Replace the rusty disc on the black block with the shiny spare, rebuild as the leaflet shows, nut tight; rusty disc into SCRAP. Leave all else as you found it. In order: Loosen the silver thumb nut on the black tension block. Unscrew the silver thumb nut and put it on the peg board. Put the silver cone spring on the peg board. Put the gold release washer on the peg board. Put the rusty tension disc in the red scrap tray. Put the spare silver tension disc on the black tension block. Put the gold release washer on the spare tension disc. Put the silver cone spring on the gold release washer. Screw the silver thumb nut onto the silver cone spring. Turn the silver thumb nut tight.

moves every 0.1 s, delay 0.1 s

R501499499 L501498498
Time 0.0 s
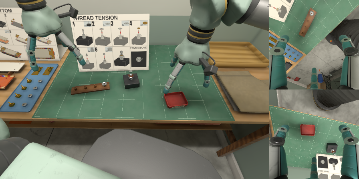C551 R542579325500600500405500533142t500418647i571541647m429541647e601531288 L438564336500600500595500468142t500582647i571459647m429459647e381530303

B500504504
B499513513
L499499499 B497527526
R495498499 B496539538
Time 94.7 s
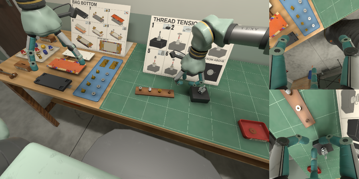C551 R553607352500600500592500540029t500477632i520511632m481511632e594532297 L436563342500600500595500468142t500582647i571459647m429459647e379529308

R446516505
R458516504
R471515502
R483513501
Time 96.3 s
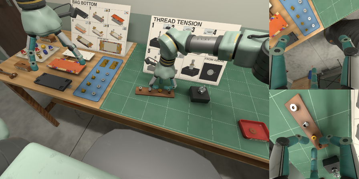C551 R530617355500600500592500540029t500477633i520511632m481511632e578539305 L436563342500600500595500468142t500582647i571459647m429459647e379528308

R501515498t500502499i497498499m503498499
R501516498t500499501i500500501m500500501
R501513498t500502499i497498499m503499499
R501509498t500499501i501501501m499501501
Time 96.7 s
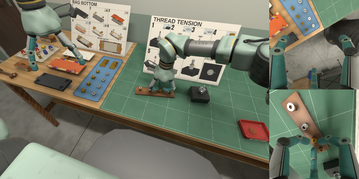C551 R530621354500600500592500540024t500480632i517510632m483510631e578542306 L436563342500600500595500468142t500582647i571459647m429459647e379528308

R501506498t500501499i498499499m502499499
Rt500500501i501501501m499500501
hold
R500499499
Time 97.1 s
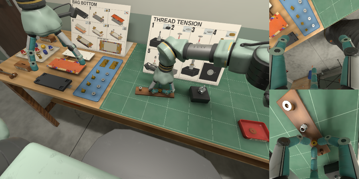C551 R530624354500600500592500540022t500480632i516509632m484510631e578544306 L436563342500600500595500468142t500582647i571459647m429459647e379528308

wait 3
Rt500504500i497498500m503499500
Rt500505500i496498500m504498500
Rt500505500i496498500
Rt500504500i496497500m504498500
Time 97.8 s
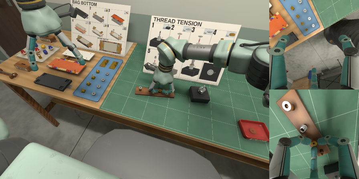C551 R530624354500600500592500540019t500483633i515509632m485509632e577544306 L436563342500600500595500468142t500582647i571459647m429459647e379528308

Rt500504500i496497500m504498500
Rt500504500i496497500
Rt500499500i499500500m500500501
Rt500501498i497498497m503498498
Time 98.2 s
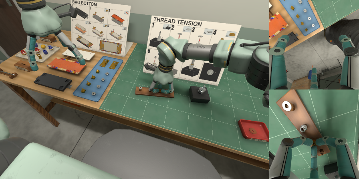C551 R530624354500600500592500540011t500487633i512507633m488507633e577544306 L436563342500600500595500468142t500582647i571459647m429459647e379528308

Rt500502497i495497496m505497496
hold
Rm504498497
R501495498i496498498
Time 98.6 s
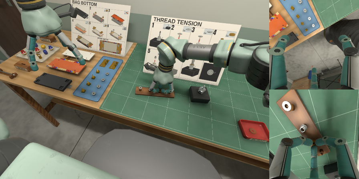C551 R530624354500600500592500540010t500487632i511506632m488507632e577544306 L436563342500600500595500468142t500582647i571459647m429459647e379528308

R501490498
R501484499
R502478499t500502499m503498498
R508470498i497499498m502498499
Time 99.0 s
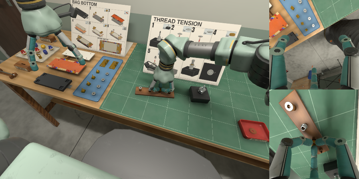C551 R530621354500600500592500540010t500487632i511506633m488507632e578543306 L436563342500600500595500468142t500582647i571459647m429459647e379528308

R517463497
R532461495
R547464493
R560470491
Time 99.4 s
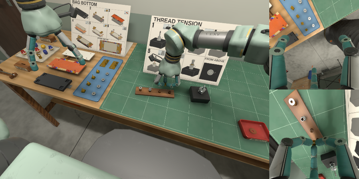C551 R536611354500600500592500540010t500487632i511506632m488507633e582536303 L436563342500600500595500468142t500582647i571459647m429459647e379528308

R567476491
R570480490
R570482491
R565485491
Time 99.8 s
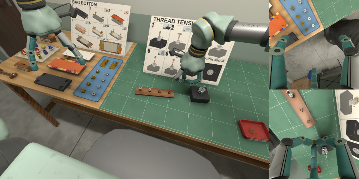C551 R557603351500600500592500540010t500487632i511506632m488507633e596530296 L436563342500600500595500468142t500582647i571459647m429459647e379528308

R558489492
R545496493
R533502495
R519505497
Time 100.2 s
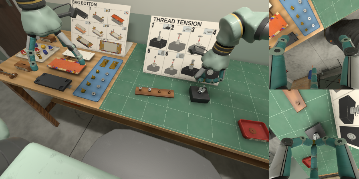C551 R575600349500600500592500540010t500487632i511506632m488507633e606527288 L436563342500600500595500468142t500582647i571459647m429459647e379529308

R510506498
R503504498
R501502498
hold
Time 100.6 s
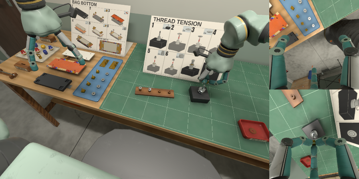C551 R578602349500600500592500540010t500487632i511506632m488507633e608528286 L435563342500600500595500468142t500582647i571459647m429459647e379529308

hold
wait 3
R500500499i498498498m503499498
R500502499
R500505499
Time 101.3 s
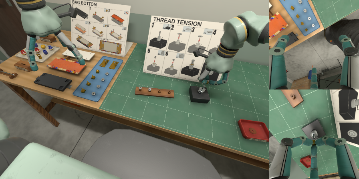C551 R578603349500600500592500540010t500487632i511506632m488507632e609529286 L436563342500600500595500468142t500582647i571459647m429459647e379529308

R501506499
R501507499
R501506499
R500507499i497498498
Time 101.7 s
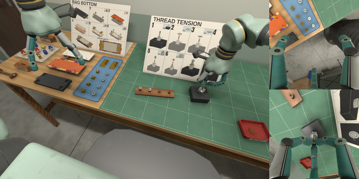C551 R578605349500600500592500540010t500487632i511506632m488507632e609530287 L436563342500600500595500468142t500582647i571459647m429459647e379529308

R500507499m503498498
R500507498
R500506498
R501505498
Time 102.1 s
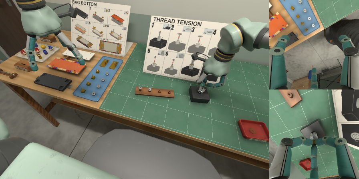C551 R578607349500600500592500540010t500487632i511506632m488507632e608532287 L436563342500600500595500468142t500582647i571459647m429459647e379529308

hold
hold
hold
R500499499m503497498
Rt500503499
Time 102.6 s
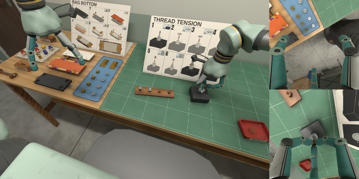C551 R578609349500600500592500540010t500487632i511506632m488507632e609532287 L436563342500600500595500468142t500582647i571459647m429459647e379529308

Ri496498497
Rt500502499i497498498m503498498
Ri498498498m502498498
R500501498
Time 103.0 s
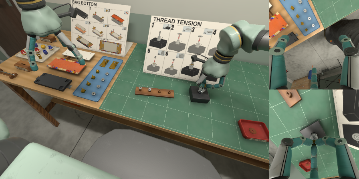C551 R578609349500600500592500540010t500487633i511506632m488506632e609532287 L436563342500600500595500468142t500582647i571459647m429459647e379529308

R500504498
R501507498
R501509499
R501510499
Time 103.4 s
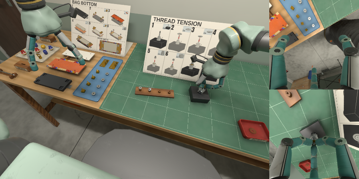C551 R578610349500600500592500540010t500487633i511506632m488506632e609533288 L436563342500600500595500468142t500582647i571459647m429459647e379529308

R500510499
R500508499
R500505499
hold
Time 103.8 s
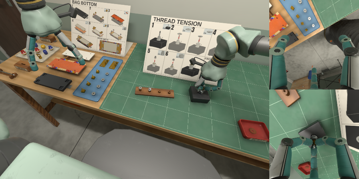C551 R578613349500600500592500540010t500487633i511506632m488506632e609535288 L436563342500600500595500468142t500582647i571459647m429459647e379529308

hold
hold
Rt500502498i498499499m502499499
hold
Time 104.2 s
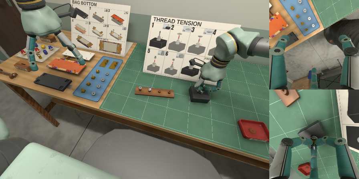C551 R578614349500600500592500540010t500487633i511506632m488506632e609536288 L436563342500600500595500468142t500582647i571459647m429459647e379529308

Rt500501499i499500500m501499500
R501498498t500500501i500499500m500499500
R501496498t500498501i501500500m499501500
R501492498t500497501i503501500m498502500
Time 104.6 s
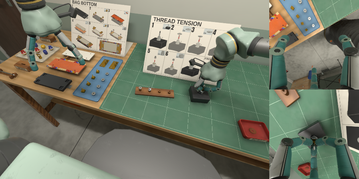C551 R578614349500600500592500540011t500487633i511506632m488506633e609536288 L436563342500600500595500468142t500582647i571459647m429459647e379529308

R501487498t500496500i503502500
R500480499i503502500m498501500
R499475499i502502500
R496473499
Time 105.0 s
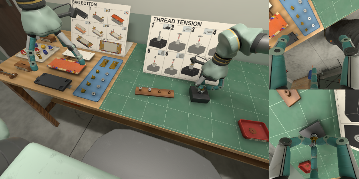C551 R578610349500600500592500540017t500483633i514507632m486508633e609534288 L436563342500600500595500468142t500582647i571459647m429459647e379529308

R488476500
R475482501m500501500
R460491503
R448499505
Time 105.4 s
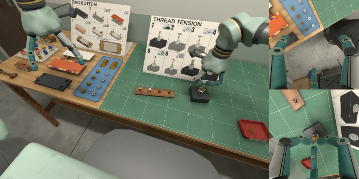C551 R574603350500600500592500540018t500482633i515508632m485508633e607529288 L436563342500600500595500468142t500582647i571459647m429459647e378529308

R439506506
R436510506
R434512505
R434512505
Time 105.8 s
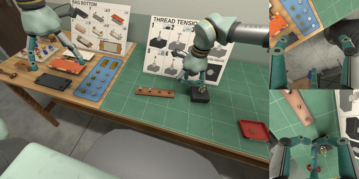C551 R555605352501600500592500540019t500482633i515508632m485509633e597530295 L436563342500600500595500468142t500582647i571459647m429459647e379529308

R434511505
R435512505
R438513505
R445513504
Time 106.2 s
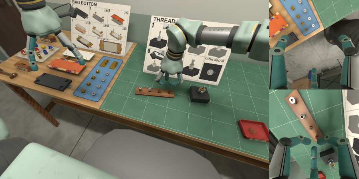C551 R533609354500600500592500540019t500482633i515508632m485509633e582533303 L436563342500600500595500468142t500582647i571459647m429459647e379528308

R456514503
R470514502
R482513501
R492510499
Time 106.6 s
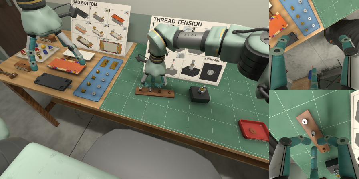C551 R519614356500600500592500540019t500482633i515508632m485509633e569538307 L436563342500600500595500468142t500582647i571459647m429459647e379528308

R497506499
hold
hold
hold
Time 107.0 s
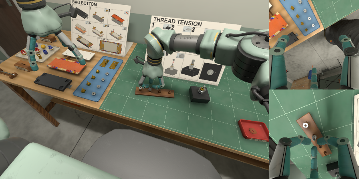C551 R518617356500600500592500540019t500482633i515508632m485509633e567540308 L436563342500600500595500468142t500582647i571459647m429459647e379528308

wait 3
R501502498t500498500i502502501m497501500
R500506498
R500512499t500498500
R500515499
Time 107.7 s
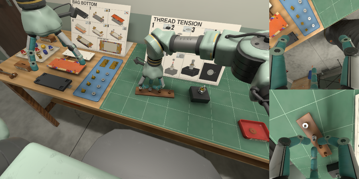C551 R518618356500600500592500540022t500481633i517510633m483510633e567540308 L436563342500600500595500468142t500582647i571459647m429459647e379528308

R500515499i501500500
R500513499e498516501
R500510498e498514501
R501506498e498509501
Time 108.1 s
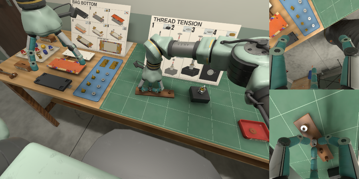C551 R517623356500600500592500540024t500480633i517510633m483510633e566544308 L436563342500600500595500468142t500582647i571459647m429459647e379528308

R501503499e497506501
hold
hold
hold
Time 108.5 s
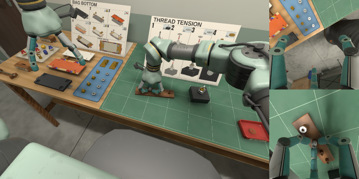C551 R518625356500600500592500540024t500480633i518510633m483510633e567547308 L436564342500600500595500468142t500582647i571459647m429459647e379529308

hold
Rt500505500i495497500m504498500
hold
Rt500505500m504498500
Rt500504500i495497500m505497500
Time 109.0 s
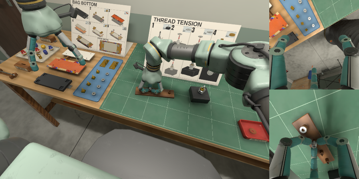C551 R517625356500600500592500540016t500484633i514508633m485508633e567547308 L436563342500600500595500468142t500582647i571459647m429459647e379529308

Rt500504500i495497500
Rt500504500i495497500m505497500
Rt500501499i498499498m502499498
Rt500502497i496498495m504498496
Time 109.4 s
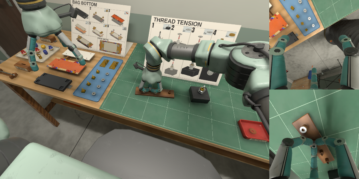C551 R517625356500600500592500540010t500487634i511506634m488507634e567546308 L436563342500600500595500468142t500582647i571459647m429459647e379529308

hold
Ri496498497
R501496498m503498498
R501492498
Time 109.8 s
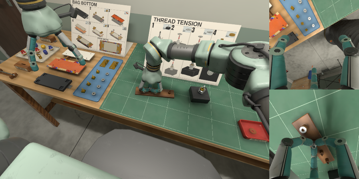C551 R518625356500600500592500540010t500487632i511506632m488507632e567547308 L436563342500600500595500468142t500582647i571459647m429459647e379529308

R501486498
R501482498
R505477498
R514471497
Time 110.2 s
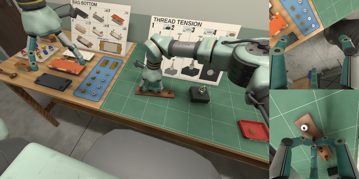C551 R518621356500600500592500540010t500487632i511506632m488506632e567544308 L436563342500600500595500468142t500582647i571459647m429459647e379529308

R529468495
R545469493
R559473492
R566477491
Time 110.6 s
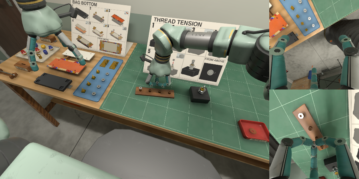C551 R527612355500600501592500540010t500487632i511506632m488506632e574538306 L436563342500600500595500468142t500582647i571459647m429459647e379529308

R569481490
R570482490
R570482490
R570481491
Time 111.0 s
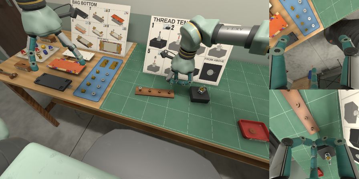C551 R549606352500600500592500540010t500487632i511506632m488506632e590532299 L436563342500600500595500468142t500582647i571459647m429459647e379529308

R567484491
R562487492
R552493492
R539499494
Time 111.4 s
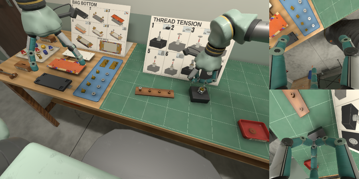C551 R570601350500600500592500540010t500487632i511506632m488506632e604529290 L436563342500600500595500468142t500582647i571459647m429459647e379529308

R526504495
R513506497
R506505498
hold
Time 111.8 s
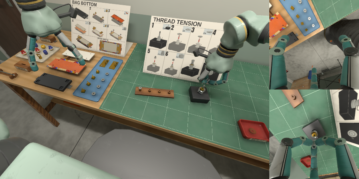C551 R578602349500600500592500540010t500487632i511506632m488506632e609529286 L435563342500600500595500468142t500582647i571459647m429459647e378529308

hold
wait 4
R500500499
R500503499
R500505499
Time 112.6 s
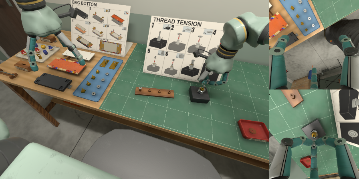C551 R578603349500600500592500540010t500487632i511506632m488506632e609530286 L436563342500600500595500468142t500582647i571459647m429459647e379529308

R500506499
R500506499
R500507499
R500507499
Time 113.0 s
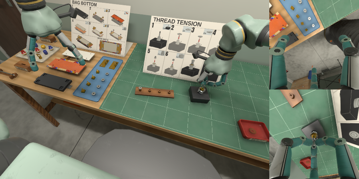C551 R578605349500600500592500540010t500487632i511506632m488506632e609531287 L436563342500600500595500468142t500582647i571459647m429459647e379529308

R500507499
R500506499
R500506499
R501506499
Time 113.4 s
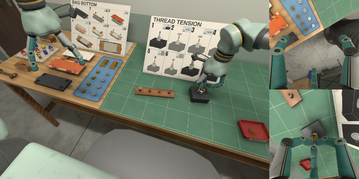C551 R578608349500600500592500540010t500487632i511506632m488506632e609532287 L436563342500600500595500468142t500582647i571459647m429459647e379529308

R501507498i497498499m504498498
R501507498
R500507498
R500506499
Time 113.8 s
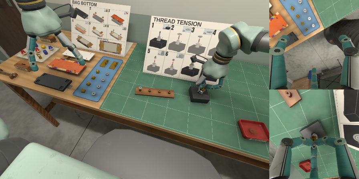C551 R578610349500600500592500540010t500487632i511506633m488506632e609534288 L436563342500600500595500468142t500582647i571459647m429459647e379529308

R500507499
R500506499
R500507498
R500505498
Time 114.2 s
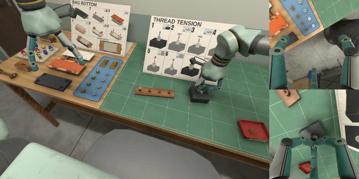C551 R578613349500600500592500540010t500487632i511506633m488507632e609535288 L436563342500600500595500468142t500582647i571459647m429459647e378529308

hold
hold
Rt500501500i497499498
Ri499499499m502499499
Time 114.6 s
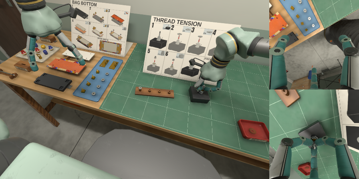C551 R578614349500600500592500540010t500487632i511506633m488507632e609536288 L436563342500600500595500468142t500582647i571459647m429459647e378529308

R501498499t500500499i500500501m499500500
R501495499t500498499i501501500m499501500
R501490499t500497500i503501500m497502500
R500483499t500496500i504502500m497502500
